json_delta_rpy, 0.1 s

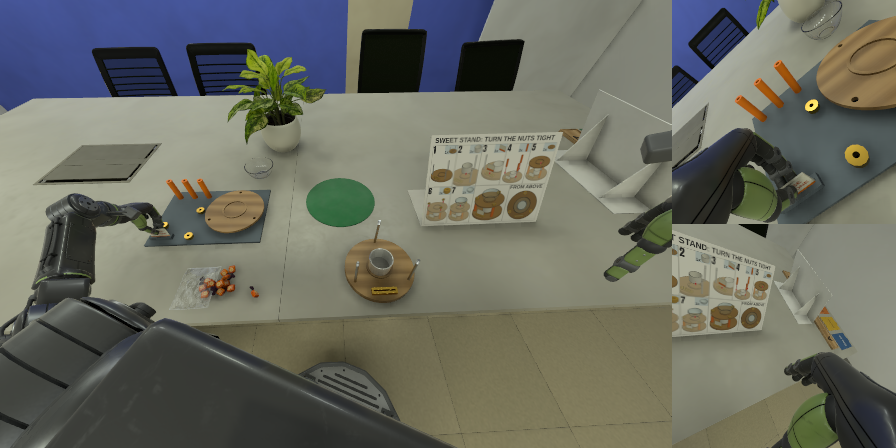R 418 -321 335, -1 0 -100, 87 -50 -1, 96, tips 15 -12 123, 21 106 124, 4 106 125, -13 107 122, -28 104 102. L 316 730 51, -1 0 -100, -94 -35 1, 0, tips 15 -38 124, 23 -53 125, 6 -52 125, -10 -40 65, -21 -39 58. Base. Head 20 50. Camera 93 28 624, 60 22 -77, 34 -94 0

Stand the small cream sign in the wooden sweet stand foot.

{"left": {"position": {"x": -0.6, "y": 0.6, "z": 5.5}, "thumb": {"thumb_x": 0.1, "thumb_y": -0.3, "thumb_z": -1.0}, "ring": {"ring_x": 0.0, "ring_y": 0.0, "ring_z": -1.7}, "little": {"little_x": 0.0, "little_y": -1.1, "little_z": -1.6}}}
